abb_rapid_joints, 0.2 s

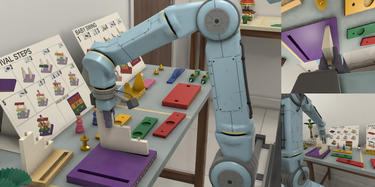R joints 0 4 5 116 -27 73 -12, 419 10 114, -3 -10 -99, -1 -99 10, 11. Torso joints 323. Camera -41 933 617, 34 -86 -37, -93 -37 0
MoveAbsJ [0.4,4.2,5.4,116.2,-27.3,73.3,-11.5], vmax, fine, tool0;
g_MoveTo 11.4;
Set_torso [322.6];

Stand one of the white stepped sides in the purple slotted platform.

MoveAbsJ [0.8,4.3,5.2,116.5,-25.8,72.4,-12.3], vmax, fine, tool0;
g_MoveTo 0.0;
